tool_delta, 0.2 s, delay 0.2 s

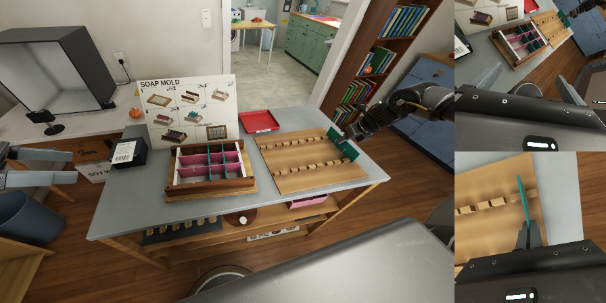R 517 504 526, -8 93 35, 98 0 21, 3. L -314 250 191, 65 63 43, 71 -29 -64, 110. Base. Camera 561, 0 74 67, 100 0 0

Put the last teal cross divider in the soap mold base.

R523498438500500500497 L500500500500500500500 B500500500
